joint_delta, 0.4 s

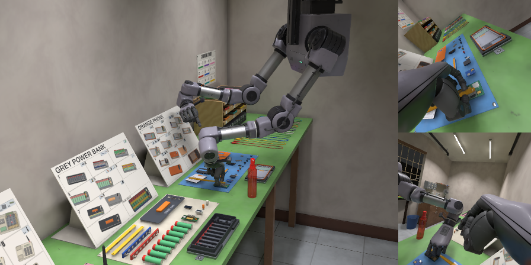R joints 31 -3 73 76 -96 -52, 524 -9 238, -30 64 -71, 29 77 57, 0, tips 21 44 80, 20 46 124, 5 43 74, -11 40 66, -27 37 60. L joints 25 -4 59 30 -98 -108, 456 146 11, -3 2 -100, 36 93 1, 1, tips 16 -34 109, 22 -54 109, 5 -45 63, -12 -43 55, -28 -41 51. Torso joints 682. Base. Camera 731 1773 758, -11 -95 -30, -99 12 -2

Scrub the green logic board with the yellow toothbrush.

R501500499500500500500t500500500i500501500m500500500r500500500l500500500 L503500492500505498499t503487495i499513491m500501501r500501500l500500500 B500500500
